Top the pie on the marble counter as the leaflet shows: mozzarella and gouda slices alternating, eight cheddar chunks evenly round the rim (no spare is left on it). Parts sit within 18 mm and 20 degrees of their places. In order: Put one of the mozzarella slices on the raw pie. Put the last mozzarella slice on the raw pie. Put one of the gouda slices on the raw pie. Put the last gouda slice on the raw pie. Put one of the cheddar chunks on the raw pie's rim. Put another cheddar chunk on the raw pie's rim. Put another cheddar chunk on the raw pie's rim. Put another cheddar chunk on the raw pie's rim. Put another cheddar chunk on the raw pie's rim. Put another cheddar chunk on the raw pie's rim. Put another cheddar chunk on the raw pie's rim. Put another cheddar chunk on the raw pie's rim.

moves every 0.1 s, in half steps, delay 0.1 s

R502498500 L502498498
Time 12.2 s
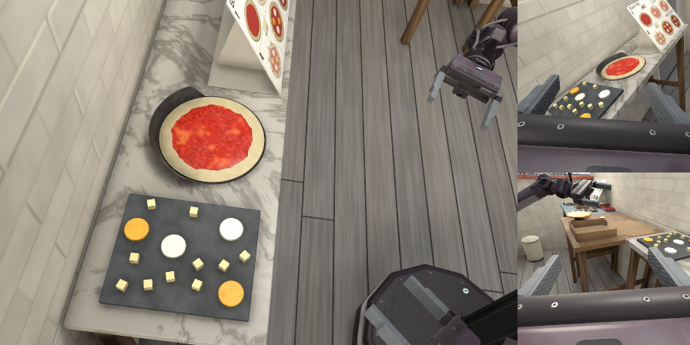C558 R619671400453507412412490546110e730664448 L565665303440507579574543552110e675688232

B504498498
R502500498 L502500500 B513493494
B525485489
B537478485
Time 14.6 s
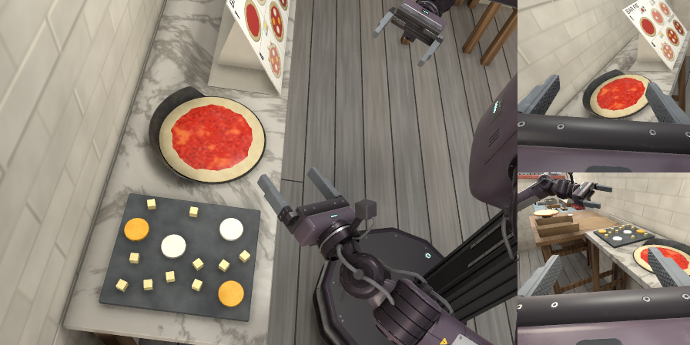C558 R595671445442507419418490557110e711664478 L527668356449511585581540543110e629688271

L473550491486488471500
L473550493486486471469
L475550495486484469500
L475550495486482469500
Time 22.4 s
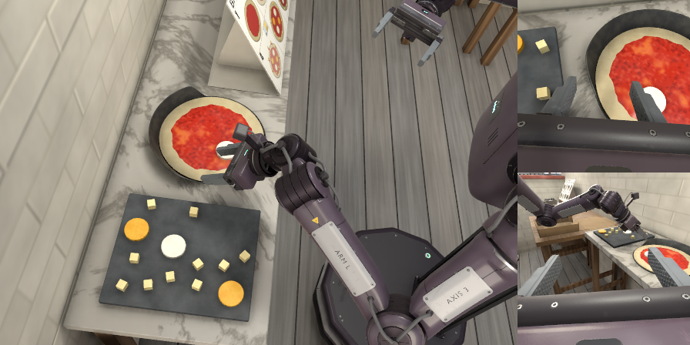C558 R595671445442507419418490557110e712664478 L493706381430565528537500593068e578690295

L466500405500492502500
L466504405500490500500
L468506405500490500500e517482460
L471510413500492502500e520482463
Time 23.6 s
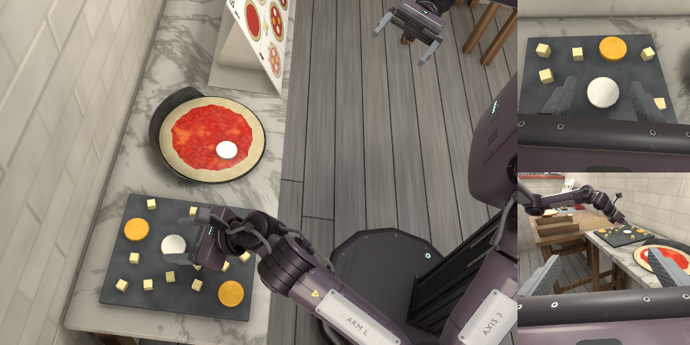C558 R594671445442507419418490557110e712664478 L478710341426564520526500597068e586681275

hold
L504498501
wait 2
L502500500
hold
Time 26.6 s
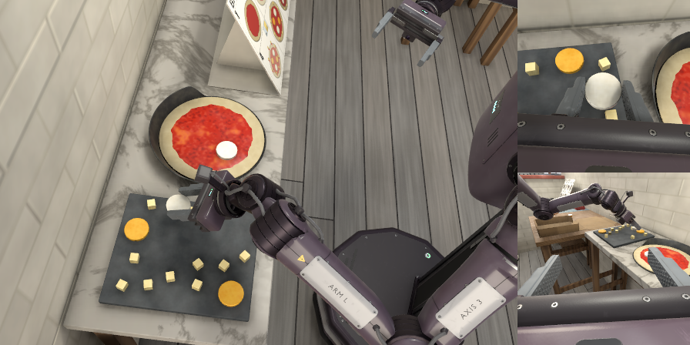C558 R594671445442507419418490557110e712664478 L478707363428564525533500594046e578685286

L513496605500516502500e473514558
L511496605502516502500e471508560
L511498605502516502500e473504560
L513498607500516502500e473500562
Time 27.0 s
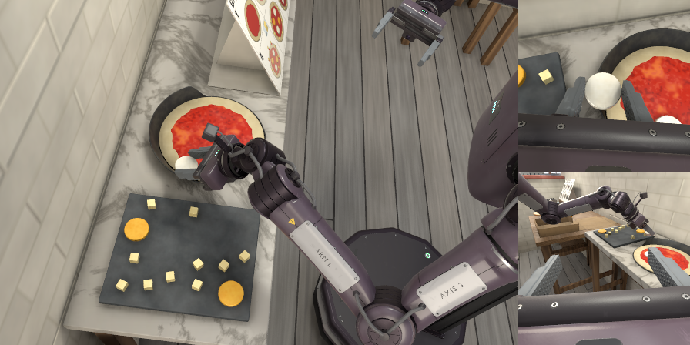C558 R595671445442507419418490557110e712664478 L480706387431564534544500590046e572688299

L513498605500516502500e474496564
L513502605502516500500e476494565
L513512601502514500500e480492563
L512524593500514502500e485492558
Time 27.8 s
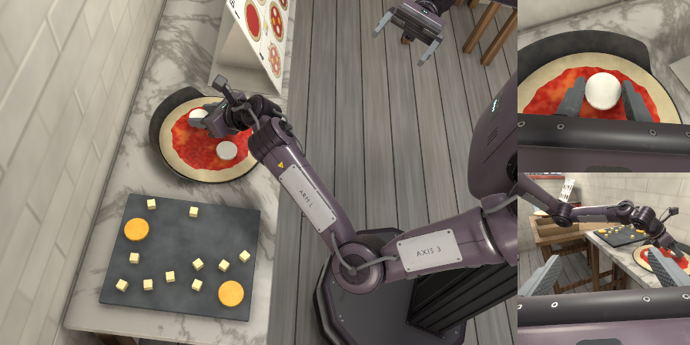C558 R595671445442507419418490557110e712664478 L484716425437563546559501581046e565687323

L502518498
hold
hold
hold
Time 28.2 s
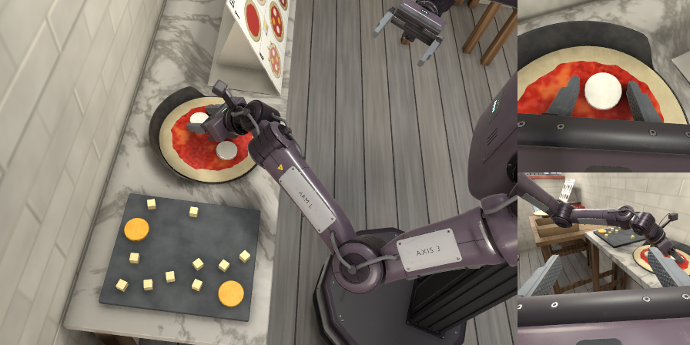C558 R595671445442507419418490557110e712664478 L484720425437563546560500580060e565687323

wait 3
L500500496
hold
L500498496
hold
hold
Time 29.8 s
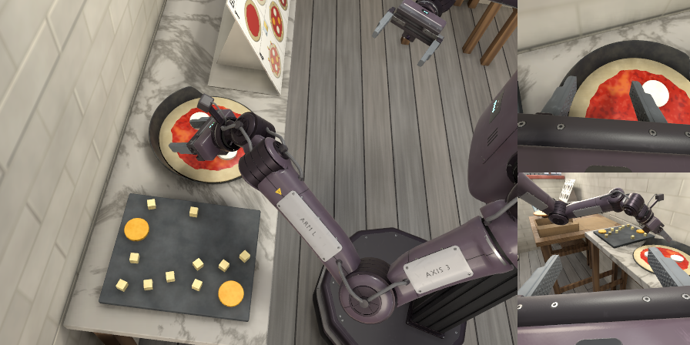C558 R595671445442507419418490557110e712664478 L476706399432563539550500587068e566686311

L462498390500484500500e510492452
L464498390500484500500e510492454
L464502390500484500500e511490456
L464506392500486500500e511488460
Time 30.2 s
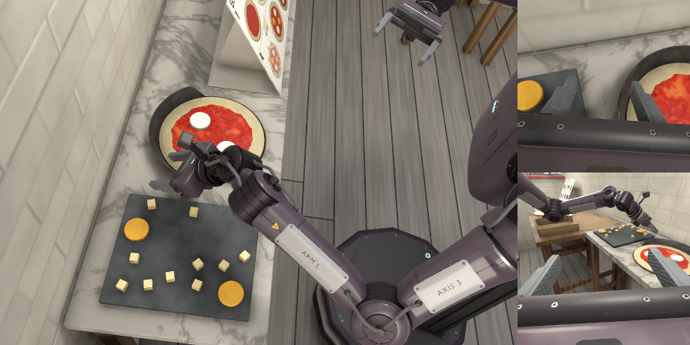C558 R595671445442507419418490557110e712664478 L467706376428563530539500592068e569685300

L467510397500486500500
L470514407500488500500
L477512428500492500500
L486508449
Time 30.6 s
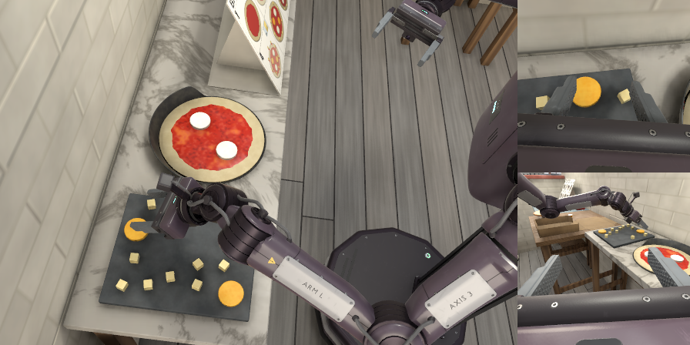C558 R594671445442507419418490557110e712664478 L460709354426563523530500595068e572682291

L495504474
L499500492
hold
hold
hold
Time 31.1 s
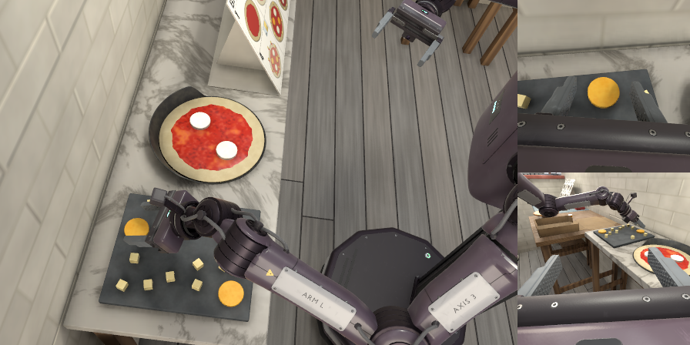C558 R594671445442507419418490557110e712664478 L458710350426563523529500596068e572681289

hold
L504498501
hold
hold
L502498500
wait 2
L492522501
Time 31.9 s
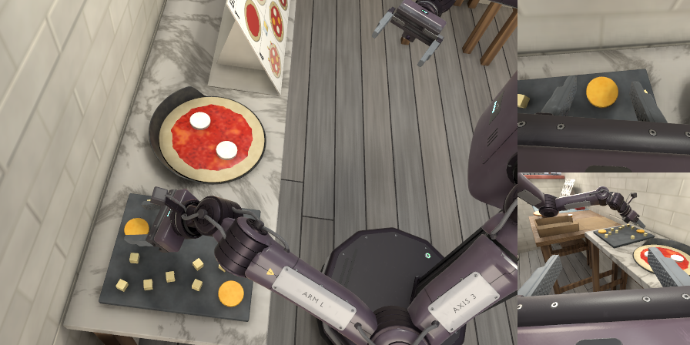C558 R594671445442507419418490557110e712664478 L459710350426563523529500596068e572681289

L486542504500500500487
L488540503
L494524503
L500510500
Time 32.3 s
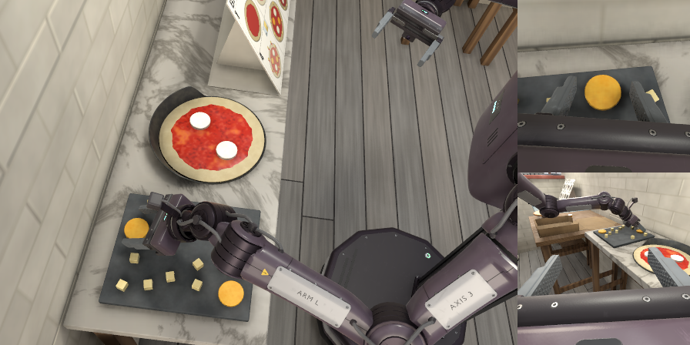C558 R594671445442507419418490557110e712664478 L456717351426563523529500596068e572682291

hold
hold
L502498498500500500490
hold
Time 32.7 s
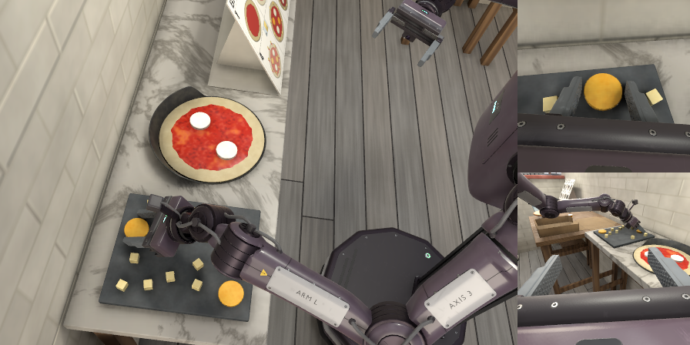C558 R595671445442507419418490557110e712664478 L456718351426563523529500596055e572682291

L502494498
L502470500e497500504
L502446500e493496505
L502458500
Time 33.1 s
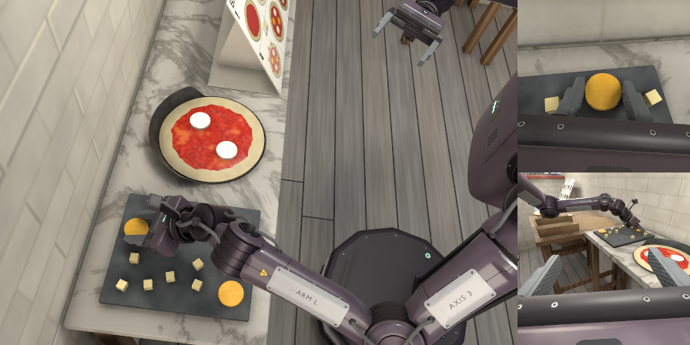C558 R594671445442507419418490557110e712664478 L456716351426563523529500596047e572682291

hold
hold
hold
L516486528500504500496
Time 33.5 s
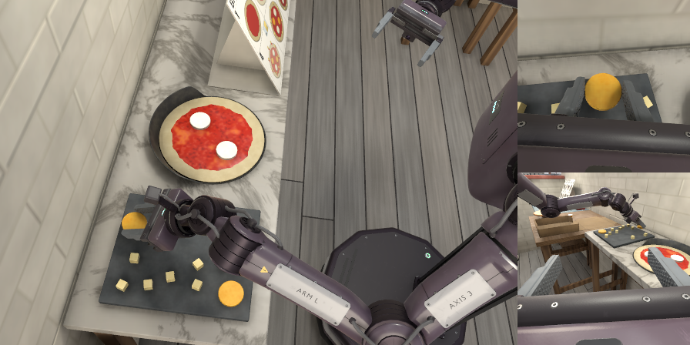C558 R594671445442507419418490557110e712664478 L456711351426563523529500596047e571681291

L529476559500510500500
L540476582500518500500
L546482595500526500500
L548490599500530500500e492510531
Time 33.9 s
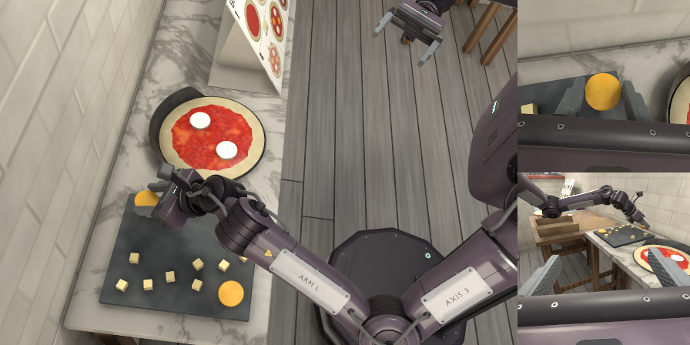C558 R595671445442507419418490557110e712664478 L462707365429563530539500592047e570682293

L549494599500530500500e492512535
L549496601500528500506e491510537
L549502601500530500500e489508540
L546512597502530500500
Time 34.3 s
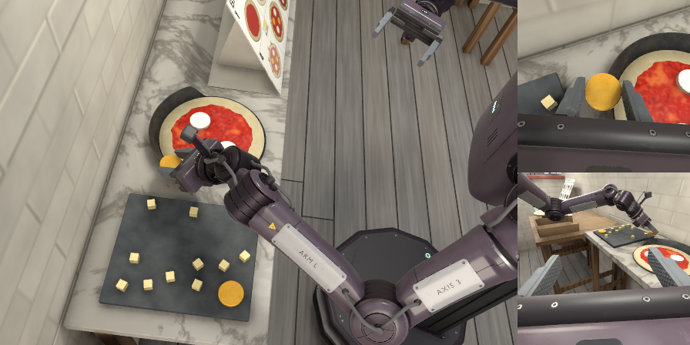C558 R594671445442507419418490557110e712664478 L473706387437563545558501581046e568684300

L543524589500528500500
L534540566500520500500
L523550541502510500500
L515546520502504500500
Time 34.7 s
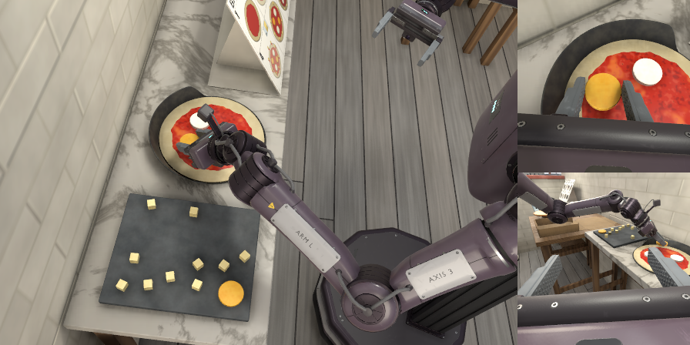C558 R595671445442507419418490557110e712664478 L481713404446564555572500570046e567686308

L507532507500502500514
L502518500
hold
hold
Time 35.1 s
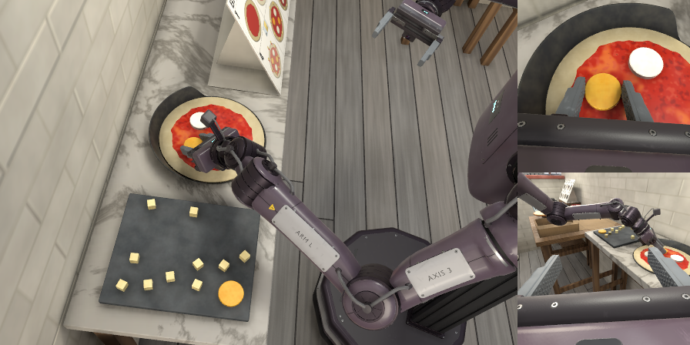C558 R595671445442507419418490557110e712664478 L482720407447563556573500569046e568687309

hold
hold
hold
hold
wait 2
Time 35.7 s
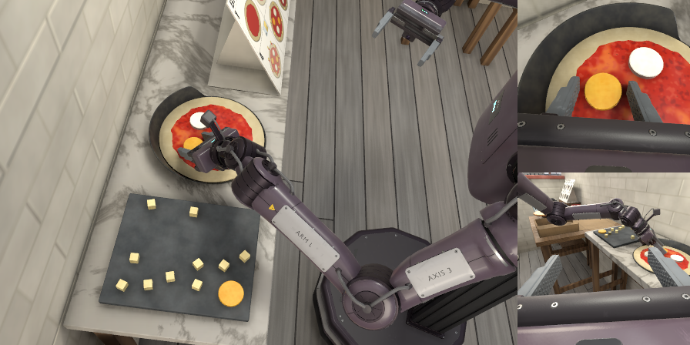C558 R595671445442507419418490557110e712664478 L482720407447564556573500569060e568687309

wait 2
L505464491
L509434479500498500508e497494490
L519434445500492500500
L530454414500486498500
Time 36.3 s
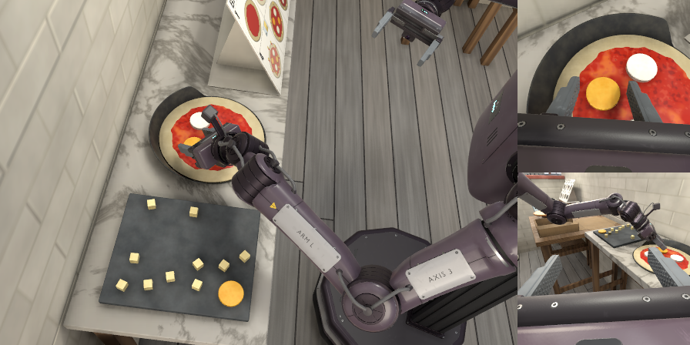C558 R594671445442507419418490557110e712664478 L483713405446563556572500569060e567687307

L531472395500480498500
L531490389498478498500
L532500387498476498500e549494425
L533500389500476498500e553488425
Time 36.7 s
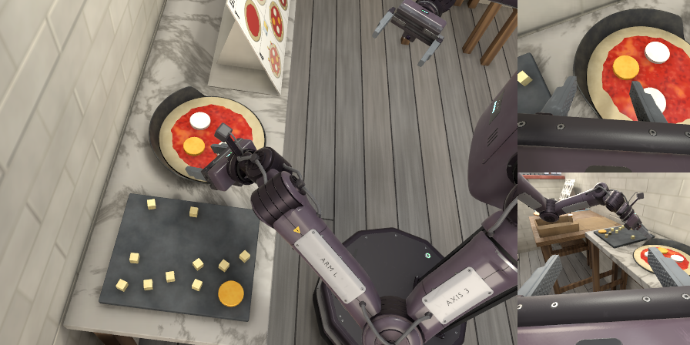C558 R595671445442507419418490557110e712664478 L489706384440564547562500578068e574686292

L532502387500476498500e553476423
L532500385498476498500e553466425
L534502385498476498500e558458428
L534502387500476496500
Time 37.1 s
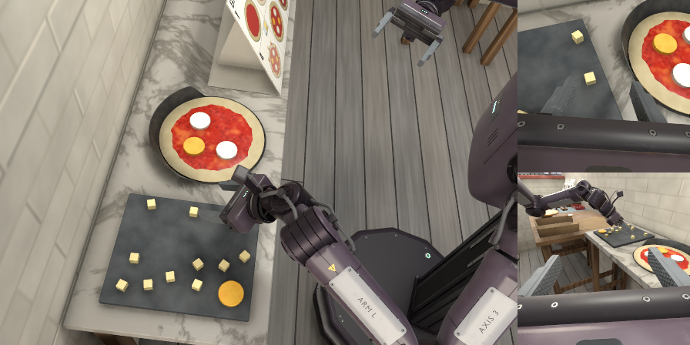C558 R595671445442507419418490557110e712664478 L496706359433565536547500588068e587681274

L534504387500476496500
L533506391498476498500e573462451
L532512397498478498500e581492472
L528516404500482498500e585510487
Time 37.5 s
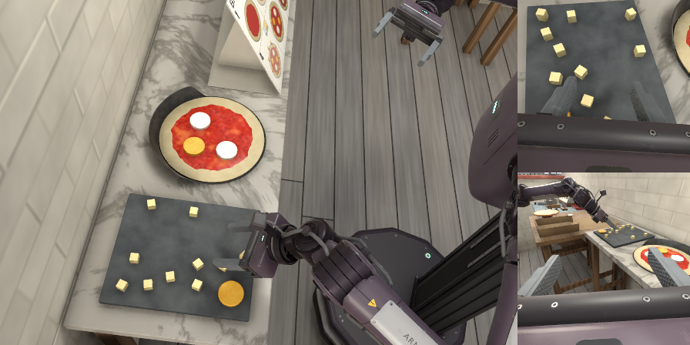C558 R595671444442507419418490557110e712664478 L503707336429567523531500595068e601670260

L523514423500488500500
L515510446
L509506473
hold
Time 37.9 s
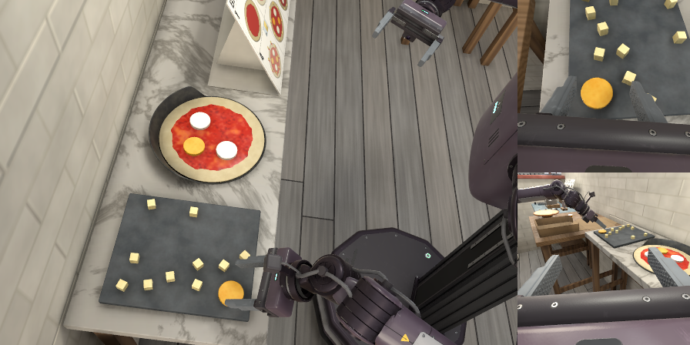C558 R595671444442507419418490557110e712664478 L508710319428567517523500597068e617673259

hold
L502498498
hold
L502502500
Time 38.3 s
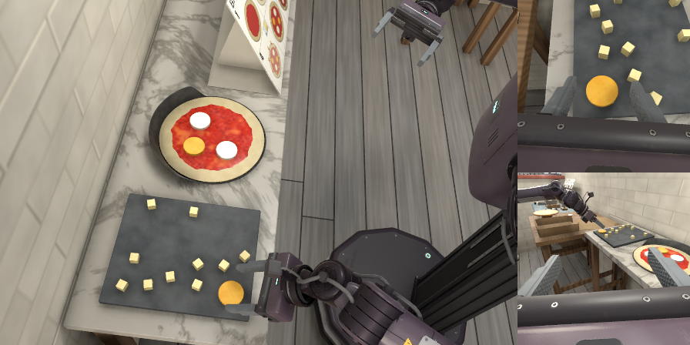C558 R594671445442507419418490557110e711664478 L508710318428567517522500597068e618673259

L494522501
L486540502500498500487
L488538501
L494524501
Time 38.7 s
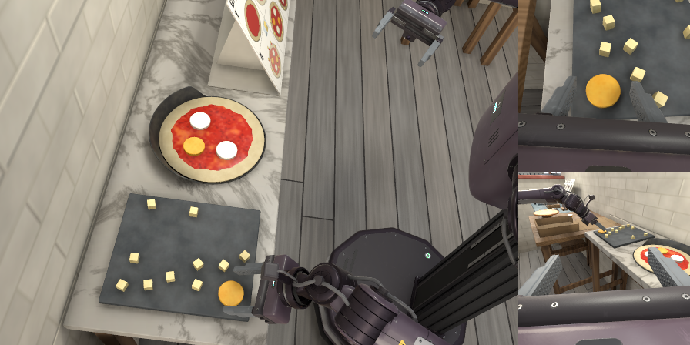C558 R595671444442507419418490557110e712664478 L507715318428568516522500598068e618673259

L500512500
hold
hold
L502498500500500500490
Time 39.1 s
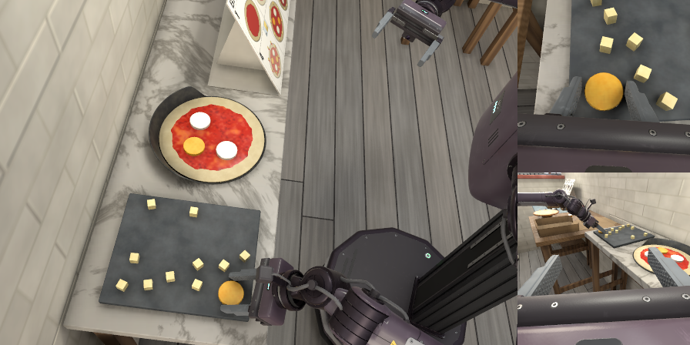C558 R595671444442507419418490557110e712664478 L506719318428568516522500598055e617674260

hold
L502492500
L502468500
L502448498
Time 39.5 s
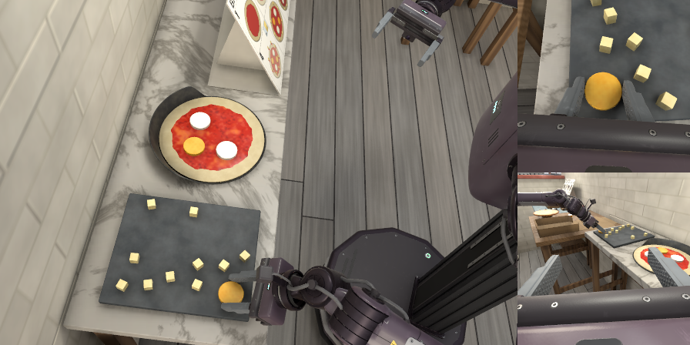C558 R594671444442507419418490557110e712664478 L506718318428568516522500598047e617674260

L502460500
L502486500
hold
hold
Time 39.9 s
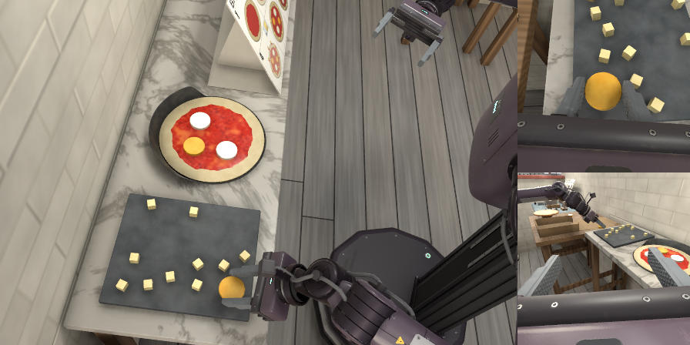C558 R595671445442507419418490557110e712664478 L506711318428568516522500598047e616672259

L500488530500502500496
L500478563500504500500
L499476587500508500500
L498480599500512500500e417490514
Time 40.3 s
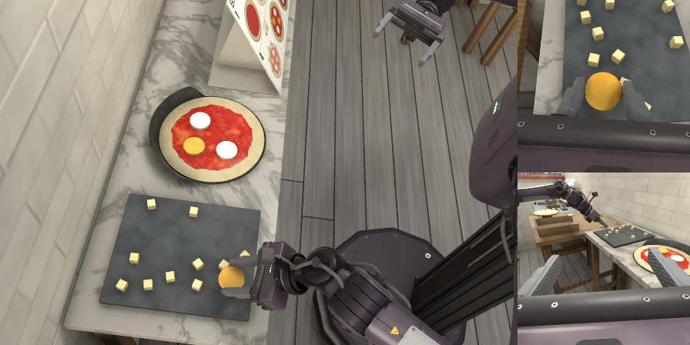C558 R595671444442507419418490557110e712664478 L505709325428568517523500597047e609671259

L499488603500516500500e425512529
L499494603500516500500e435540546
L499498605502516502506e447556561
L499498607502516502500
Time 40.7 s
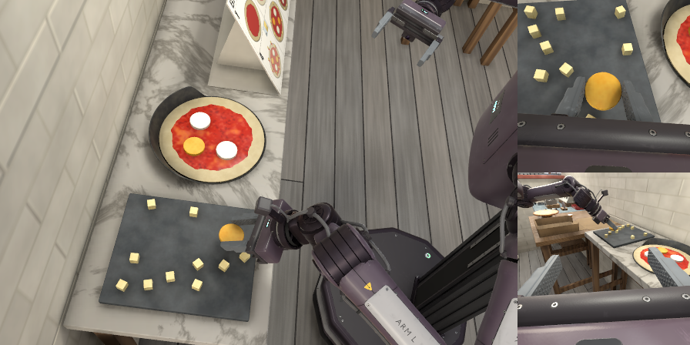C558 R594671445442507419418490557110e712664478 L505707347430568523532501595046e593673265

L499496607502516502500
L499496607500516500506
L499498607500516500500
L499496607502516502500e463530577
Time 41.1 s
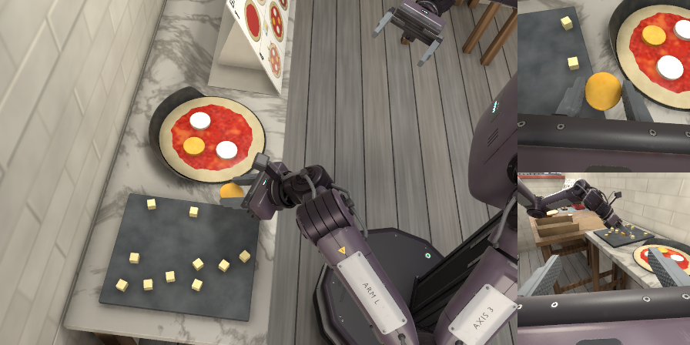C558 R594671445442507419418490557110e712664478 L504707371433567532543500590046e583685281

L501496603502516502500e469522574
L501498603502516502500e469514572
L499500603500516500500
L499502603500516500500
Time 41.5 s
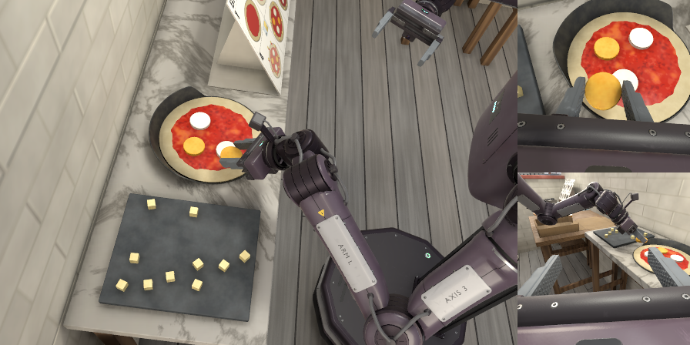C558 R595671445442507419418490557110e712664478 L503706394437567540554500584046e575690298

L498512599502514502500
L499526591502512502500
L500540566502508500500
L501548542502504500500
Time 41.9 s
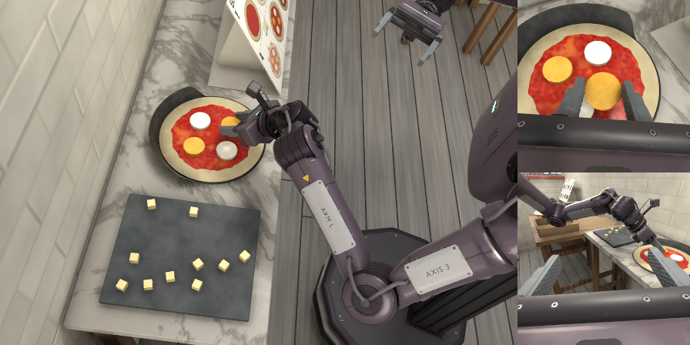C558 R595671445442507419418490557110e712664478 L503710417442567546563501578046e568689312

L500544518
L500532504502500502514
L500518498
L502506498
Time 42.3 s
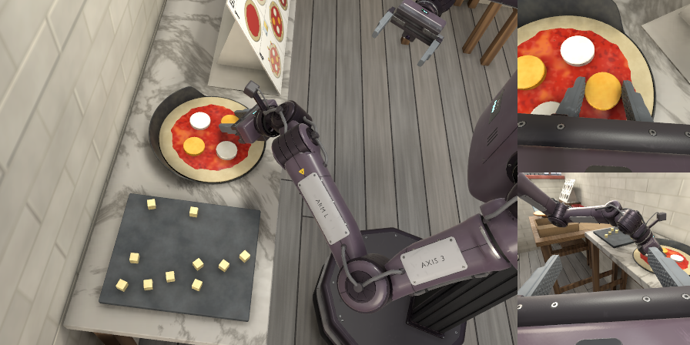C558 R595671445442507419418490557110e712664478 L503719423442566548564500577046e567688315

hold
hold
hold
hold
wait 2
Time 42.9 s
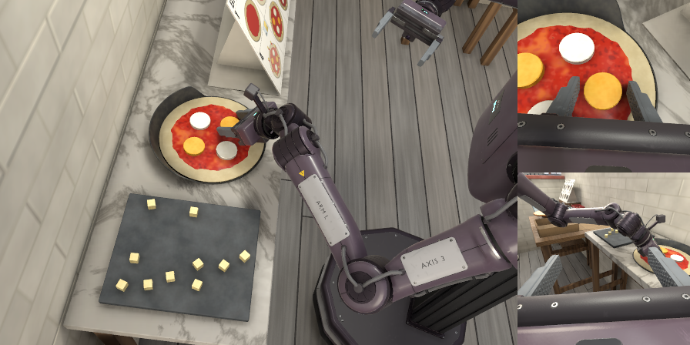C558 R595671445442507419418490557110e712664478 L503720424442566548564500577060e567688314

hold
L501498496
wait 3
L501468492e503504508
L500438480500498500472
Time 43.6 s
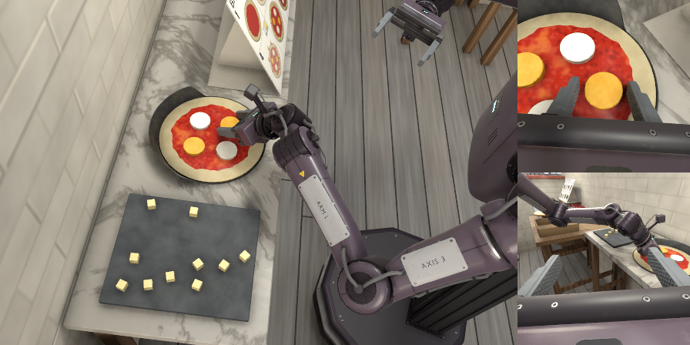C558 R595671445442507419418490557110e712664478 L503719423442566548564500577060e567688314

L494436450500488500500
L484450417500478500500
L475470398500472500500
L470490391500468500500
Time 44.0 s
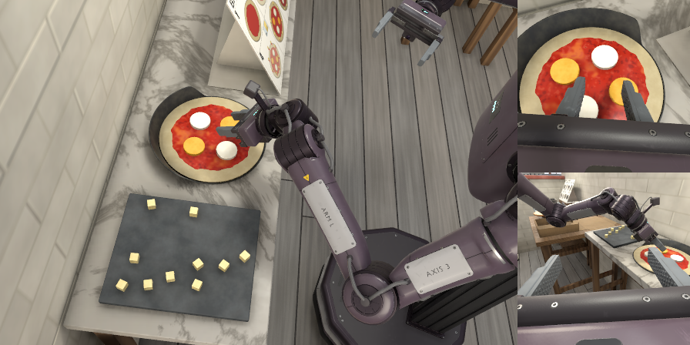C558 R595671445442507419418490557110e712664478 L500707410437566541555500584039e569689311

L470498389500466502500e522500449
L472500389500466502500
L474504390500466502500
L472506391500466502500
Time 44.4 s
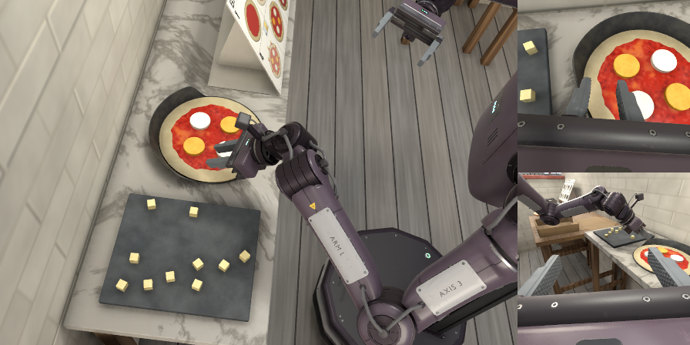C558 R595671445442507419418490557110e712664478 L494707386428565525532500595032e573689299

L475510396500470500500
L479512408500476500500
L485512429500484502500
L490508453500492502500e513492474
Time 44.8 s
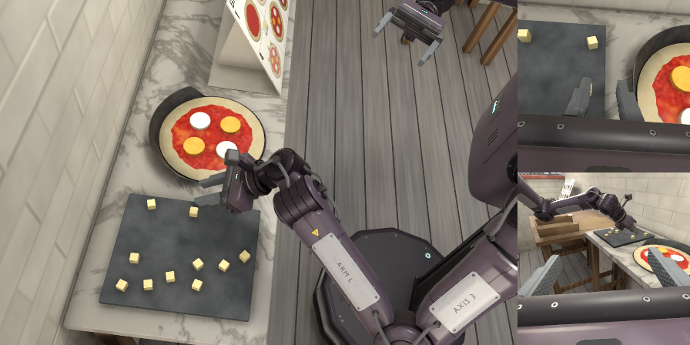C558 R595671445442507419418490557110e712664478 L488709365424565510513500599032e577686289

L495504476e507500491
hold
L502498498
hold
